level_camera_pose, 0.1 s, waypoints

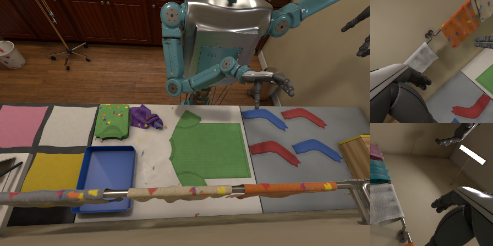R 354 459 336, 24 21 -95, 60 -80 -2, 96, tips 15 -12 123, 21 106 124, 4 106 125. L 580 309 483, 0 100 0, -3 0 100, 96, tips 15 12 123, 21 -106 124, 4 -106 125. Base. Camera 905, 8 89 45, 100 -9 0
R589615334524521405560420498096t500500500i500500500m500500500 L645577371500600500497500600096t500500500i500500500m500500500 B500500500

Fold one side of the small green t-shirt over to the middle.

R570645333519567428534427441096
